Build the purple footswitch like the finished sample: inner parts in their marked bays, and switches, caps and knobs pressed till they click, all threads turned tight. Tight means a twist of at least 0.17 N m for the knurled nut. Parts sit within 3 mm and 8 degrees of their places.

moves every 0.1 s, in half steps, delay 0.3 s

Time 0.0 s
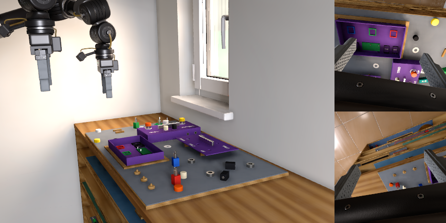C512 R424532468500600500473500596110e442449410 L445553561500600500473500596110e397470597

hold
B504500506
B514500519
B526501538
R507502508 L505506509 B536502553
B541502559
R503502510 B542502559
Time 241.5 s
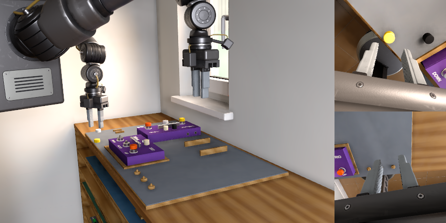C512 R523546492500600500551500414028e516462433 L425590596500600500588500452041e399487638

L498514501
L498530501
L498546504
L499554503e510542497
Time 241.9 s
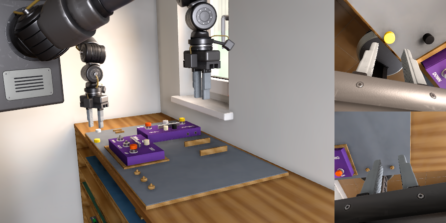C512 R523546491500600500551500414028e516463433 L425591596500600500588500452041e399487638

L498552501
L500542500e499544503
L502528499e492540507
L500516500e492532502
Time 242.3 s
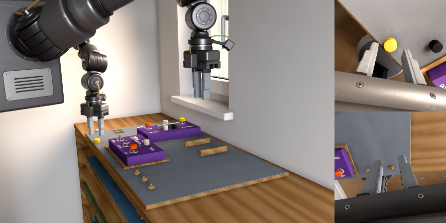C512 R523546491500600500551500414028e516463433 L425600596500600500588500452041e399494639

L498508501
hold
hold
L500498500500500500460
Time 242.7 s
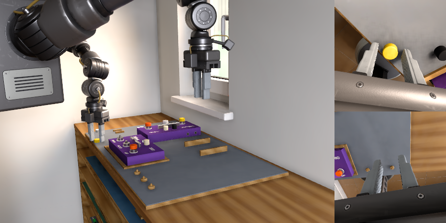C512 R523546491500600500551500414028e516462433 L425605596500600500588500452041e399501639

L500498500
hold
hold
hold
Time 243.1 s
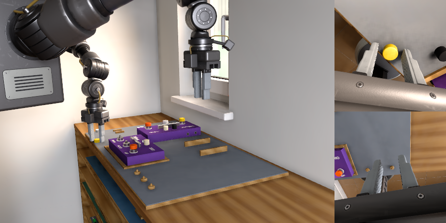C512 R523546491500600500551500414028e516462433 L425606596500600500588500452041e398502639

hold
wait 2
L500488500
L501470497
L507446489
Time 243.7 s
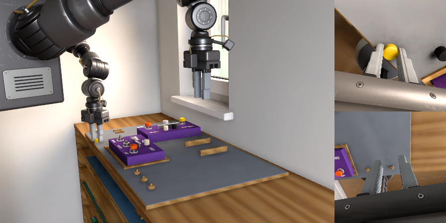C512 R523546491500600500551500414028e516462433 L425606596500600500588500452024e398502639

L520428475
L542430448
L561446426e578456439
L574470409e592474424
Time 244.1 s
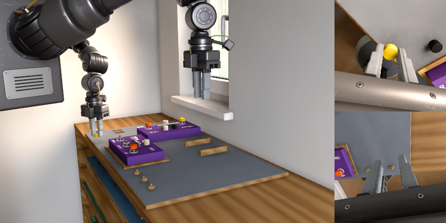C512 R523546492500600500551500414028e516462433 L426598595500600500588500452024e399497639

L579488404e592492415
L571500411
L560504424
L541506447
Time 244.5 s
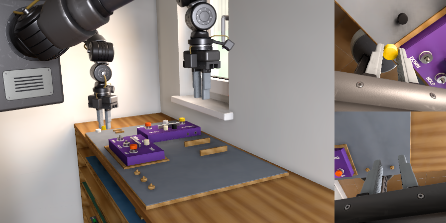C512 R523546491500600500551500414028e516463433 L439588580500600500588500452024e413488628

L523510468
L511508487
hold
hold
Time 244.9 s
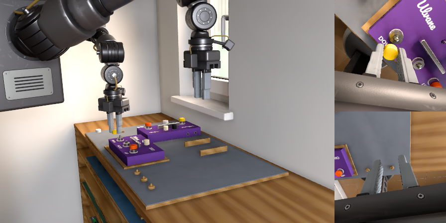C512 R523546491500600500551500414028e516463433 L450589566500600500588500452024e426490614

hold
hold
L505500513
L511500524
L511502524
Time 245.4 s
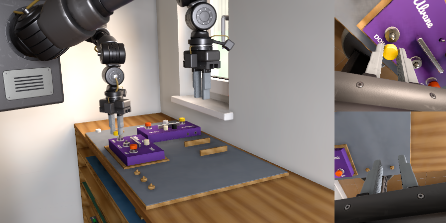C512 R523546491500600500551500414028e516463433 L451590565500600500588500452024e427491612

L508504518
L502508508
L499510503
L500512500
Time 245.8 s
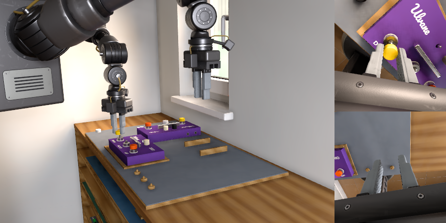C512 R523546491500600500551500414028e516463433 L452590568500600500588500452024e426491614

L500512500
L500516500
L500516500
L500520500
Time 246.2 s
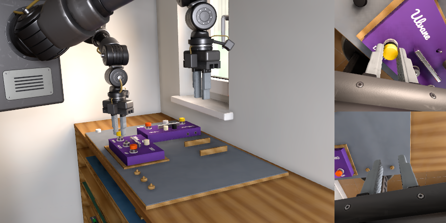C512 R523546491500600500551500414028e516463433 L453592569500600500588500452024e426493615

L500522500
L498524501
L498520501
L498508501
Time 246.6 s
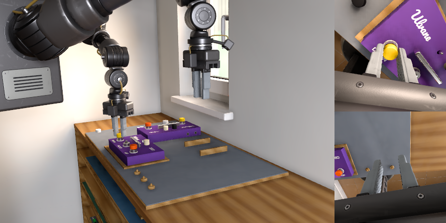C512 R523546491500600500551500414028e516463433 L453593569500600500588500452024e426494615

L498496501
L498494501
hold
hold
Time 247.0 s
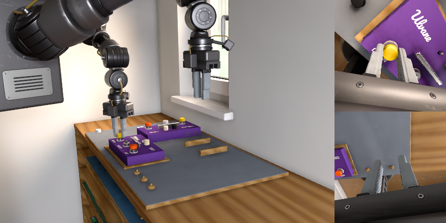C512 R523546491500600500551500414028e516463433 L453594569500600500588500452024e426494615

L497498499
hold
hold
hold
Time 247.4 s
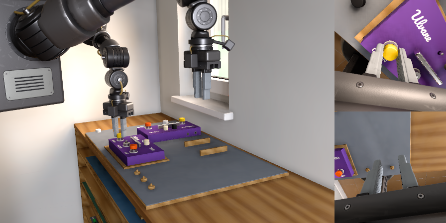C512 R523546491500600500551500414028e516463433 L453594569500600500588500452023e426494615

L500500500
hold
hold
hold
L498500501500500500510
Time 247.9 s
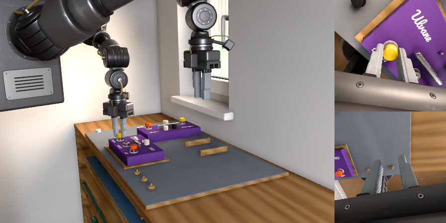C512 R523546491500600500551500414028e516463433 L453594569500600500588500452023e426494615

hold
hold
hold
hold
hold
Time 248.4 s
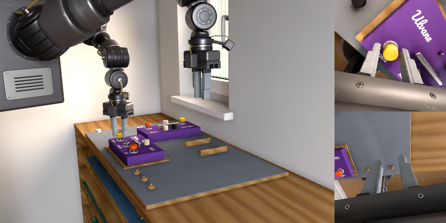C512 R523546491500600500551500414028e516463433 L453594569500600500588500452033e426494615

L500482500
L498468504
L484464532
L467470563500500500507
L453482594
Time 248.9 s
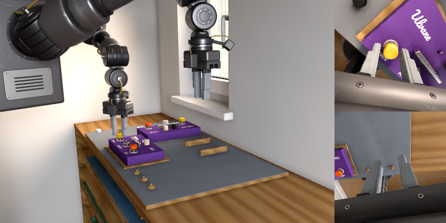C512 R523546491500600500551500414028e516463433 L453591570500600500588500452033e425492615

L443494609
L440500616e404488581
L440500616e400488571
L441500615e396492564
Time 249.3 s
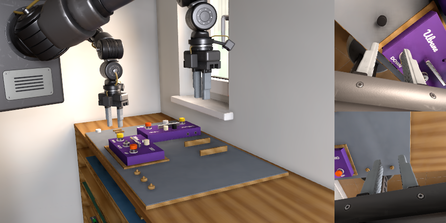C512 R523546491500600500551500414028e516463433 L445587583500600500588500452040e417488625

L441500615e396496555
L441500617e391496551
L441502615e398498540
L445506605
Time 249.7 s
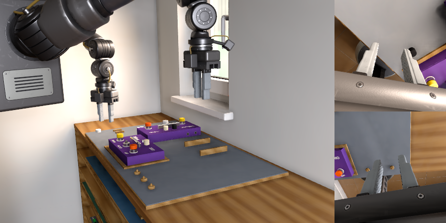C512 R523546491500600500551500414028e516463433 L433587607500600500587500452040e396487640

L454512589
L470516556e454520513
L483520531e474528508
L495514512e490522503
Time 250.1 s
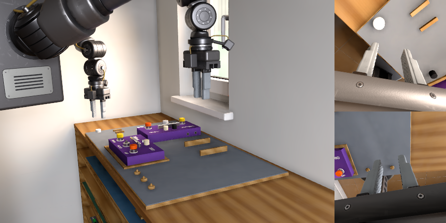C512 R523546492500600500551500414028e516462433 L420588632500600500587500452040e371487650

Le498508501
hold
hold
hold
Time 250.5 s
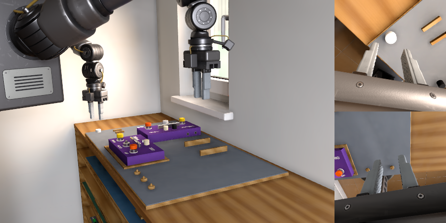C512 R523546491500600500551500414028e516462433 L418591636500600500587500452040e367491651

L500514500
L501530502
L501546502
L501552502
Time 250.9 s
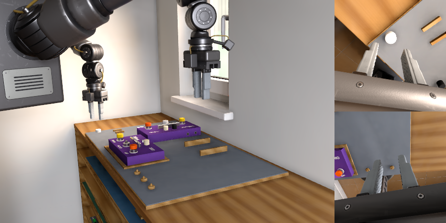C512 R523546491500600500551500414028e516462433 L418591636500600500588500452040e368491651

L501550502
L500542500
L500528500
L500516500
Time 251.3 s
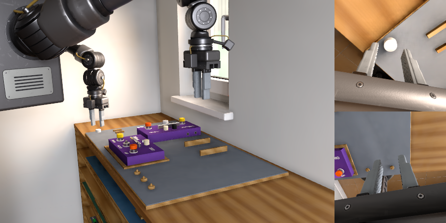C512 R523546491500600500551500414028e516462433 L418600636500600500587500452040e369496651

L500506500
hold
hold
L500500500500498500460
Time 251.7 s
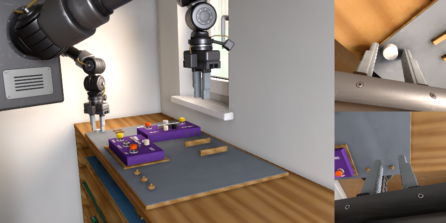C512 R523546491500600500551500414028e516462433 L418606636500600500588500452040e371501650

hold
L500500500500500500500
hold
hold
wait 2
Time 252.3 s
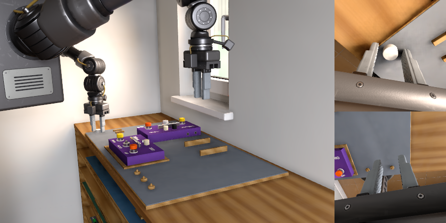C512 R523546491500600500551500414028e516462433 L418606636500600500588500452040e371501650

hold
hold
hold
L500486500
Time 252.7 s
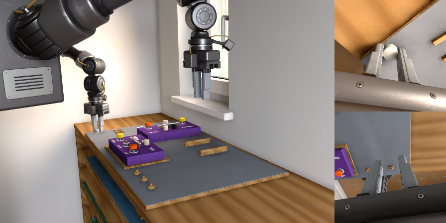C512 R523546491500600500551500414028e516462433 L418606636500600500588500452024e371501650

L501468497
L507440484
L514422464
L528428433e537454488
L542450404e570468478
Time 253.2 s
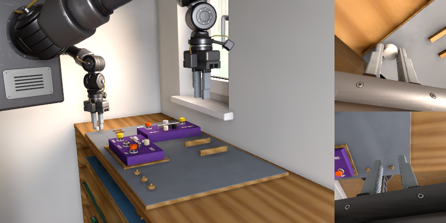C512 R523546491500600500551500414028e516462433 L419601636500600500588500452024e370499650

L550474386e591484470
L553490379e604496461
L552502378e610504450
L553500379e609506442
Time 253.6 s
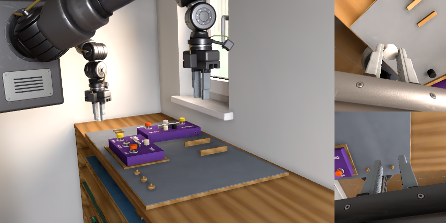C512 R523546491500600500551500414028e516463433 L425588621500600500588500452024e377491648

L552500378e607506434
L552500378
L553500379
L553500379
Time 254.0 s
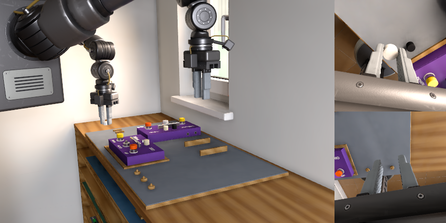C512 R523546491500600500551500414028e516463433 L436588596500600500588500452024e399491639

L552500378
L549500381e577506398
L547500390e565502405
L540504405
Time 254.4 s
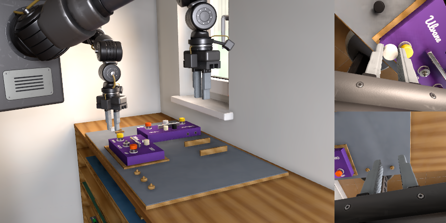C512 R523546491500600500551500414028e516463433 L449588568500600500588500452024e425493617

L529508435
L516512460
L507508484
hold
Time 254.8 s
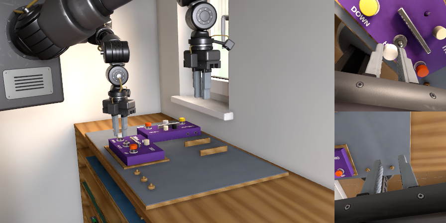C512 R523546491500600500551500414028e516462433 L457589550500600500588500452024e434494602

hold
hold
hold
L507500512
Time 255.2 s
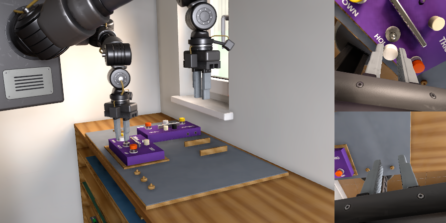C512 R523546491500600500551500414028e516462433 L458590546500600500588500452024e437496597

L512500525
L512502525
L508504518
L505508509
L502510503
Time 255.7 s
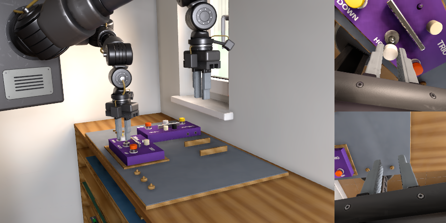C512 R523546491500600500551500414028e516462433 L459590548500600500588500452024e436496598

L500512500
L500512500
L498516501
L498518501
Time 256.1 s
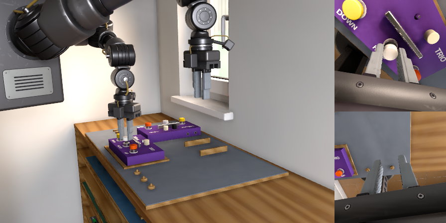C512 R523546491500600500551500414028e516462433 L461592551500600500588500452024e436497600

L498520501
L498524501
hold
L500520500
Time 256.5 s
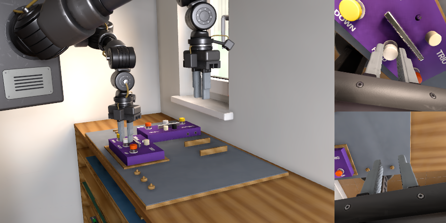C512 R523546491500600500551500414028e516462433 L461593551501600500588500452024e436498599

L500508500
L500496500
L500494500500500500500
hold
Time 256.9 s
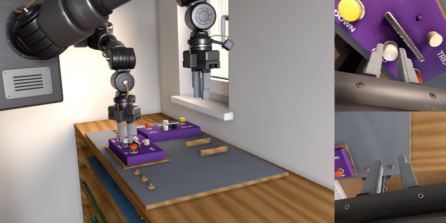C512 R523546491500600500551500414028e516462433 L461594551500600500588500452024e436499599

hold
hold
hold
L500500500
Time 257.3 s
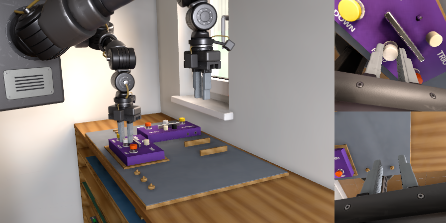C512 R523546491500600500551500414028e516462433 L461594551500600500588500452024e436499599

hold
hold
hold
L500498500500500500510
L500498500500500500509
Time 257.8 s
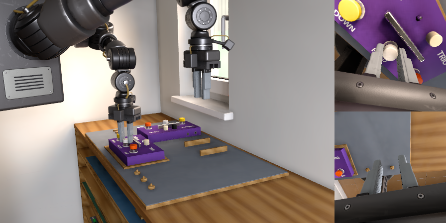C512 R523546491500600500551500414028e516462433 L461594551500600500588500452024e436499599

hold
hold
hold
hold
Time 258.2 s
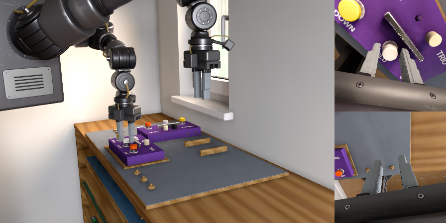C512 R523546491500600500551500414028e516462433 L461594551500600500588500452033e436499599

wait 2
L498486501
L498470504
L490456519500496500500e489458520
L481454543500492500500e477442536
L471468577500486500500e459450565
L459488605500482500503e441474590
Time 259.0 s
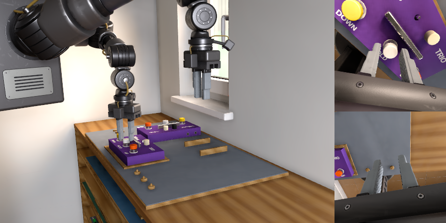C512 R523546491500600500551500414028e516462433 L461591551500600500588500452033e435496600

L452500618500480500500e430492596
L452504618500478500500e424494592
L458512603500480500500e429506578
L466522584501484502500e441516562
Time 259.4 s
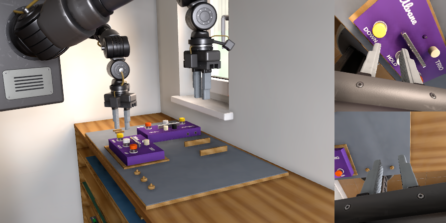C512 R523546491500600500551500414028e516462433 L455585565501600500592500460033e428488612

L479528551501488502500e465520536
L490526527
L498518508500496500500
hold
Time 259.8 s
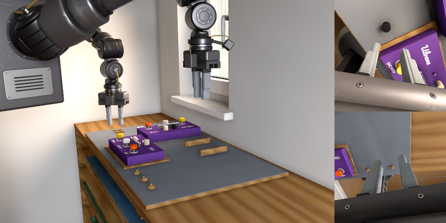C512 R523546491500600500551500414028e516462433 L446587587501600500596500473036e413489628

L499500498500500500500
hold
hold
L500514500
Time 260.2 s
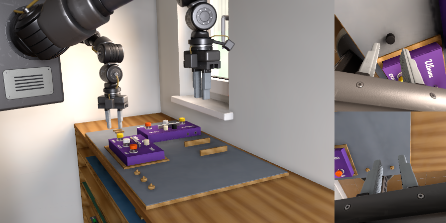C512 R523546491500600500551500414028e516462433 L445591590500600500597500477036e411491630

L501528502
L501544502
L501550502
L498548501
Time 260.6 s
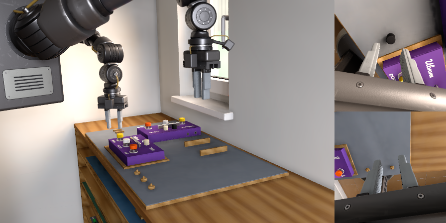C512 R523546491500600500551500414028e516462433 L445592590500600500597500476036e411492630

L500540500
L500528500
L500516500
L500506500
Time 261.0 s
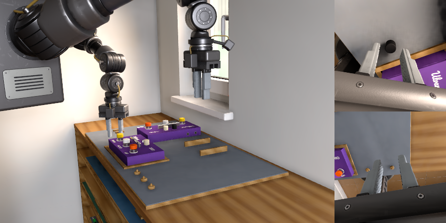C512 R523546491500600500551500414028e516462433 L445601590500600500597500476036e412500630

hold
hold
L500500500500500500464
hold
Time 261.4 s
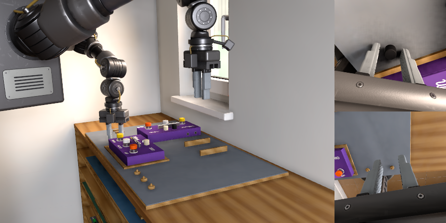C512 R523546491500600500551500414028e516462433 L445605590500600500597500476036e412503629

hold
hold
hold
hold
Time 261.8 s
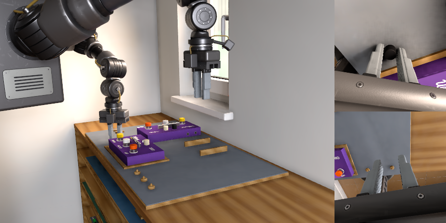C512 R523546491500600500551500414028e516462433 L445605590500600500597500476019e412503629

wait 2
L498486501
L499468498500504500500
L507442489500518500500
L520426475500534500500e520432482
L541426447500548500500
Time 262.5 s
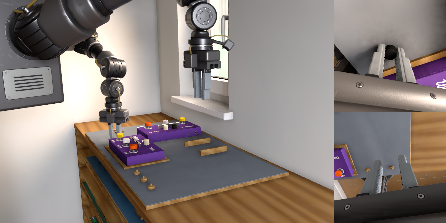C512 R523546491500600500551500414028e516462433 L445604590500600500597500476019e412502630

L558442420501554502500
L571468403501558502500
L577488401500558500500
L570502409499552498500
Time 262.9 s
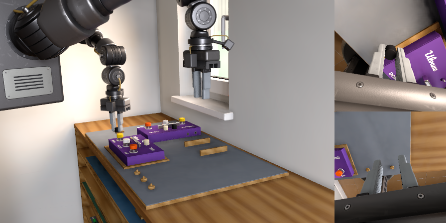C512 R523546492500600500551500414028e516462433 L449591585501600500590499456019e416491626

L560508419499546498500
L541512444499532498500
L523514468499520498500
L509510488
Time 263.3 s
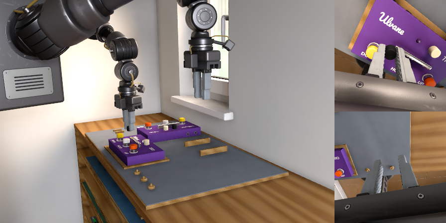C512 R523546491500600500551500414028e516462433 L464587566500600501566501425019e431488607

L502504499500504500500
L499500503500500500500
hold
hold
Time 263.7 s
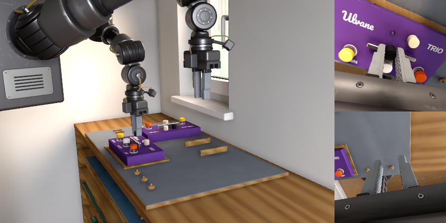C512 R523546491500600500551500414028e516462433 L470590557500600500552500415019e436490598

L511500507e501494497
L522504515e504498491
L525510516
L518516511
